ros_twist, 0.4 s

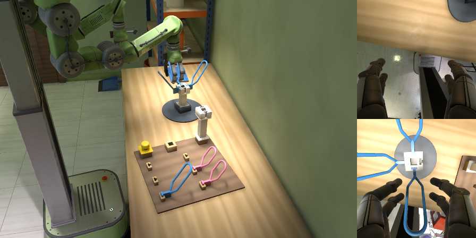R 539 -69 1020, 3 2 -100, 10 -99 -2, 58, tips 18 -37 147, 18 37 146, -18 36 147, -18 -36 146. L 340 188 1045, 0 0 -100, 0 -100 0, 126, tips 18 74 147, 18 -74 147, -18 -74 147, -18 74 147. Base. Camera 102 -1337 1737, 28 76 -59, 94 -33 1

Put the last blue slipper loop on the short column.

right_twist: {linear: {x: -0.015, y: -0.169, z: 0.026}, angular: {x: 0.00, y: 0.01, z: -1.18}}
right_gripper: {position: 0.035}
right_thumb: {thumb_x: 0.000, thumb_y: 0.039, thumb_z: -0.004}
right_index: {index_x: 0.000, index_y: -0.046, index_z: -0.004}
right_middle: {middle_x: 0.000, middle_y: -0.047, middle_z: -0.004}
right_ring: {ring_x: 0.000, ring_y: 0.046, ring_z: -0.004}
left_twist: {linear: {x: 0.000, y: 0.000, z: 0.000}, angular: {x: 0.00, y: 0.00, z: 0.00}}
left_gripper: {position: 0.126}
left_thumb: {thumb_x: 0.000, thumb_y: 0.000, thumb_z: 0.000}
left_index: {index_x: 0.000, index_y: 0.000, index_z: 0.000}
left_middle: {middle_x: 0.000, middle_y: 0.000, middle_z: 0.000}
left_ring: {ring_x: 0.000, ring_y: 0.000, ring_z: 0.000}
cmd_vel: {linear: {x: 0.000, y: 0.000}, angular: {z: 0.000}}
